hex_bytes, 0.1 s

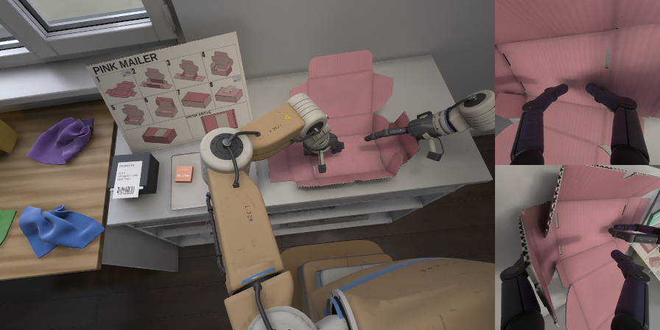R 340 728 376, -54 83 15, -84 -53 -8, 111, tips 0 -64 146, 0 63 147. L 180 774 369, 33 93 17, -94 33 -1, 27, tips 0 21 145, 0 -23 146. Base. Camera 1559, -8 91 40, 100 8 0

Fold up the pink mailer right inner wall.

81482E83E8DA8027D62098008008008008008007FE805800800800800A0C800800800800800800800800800
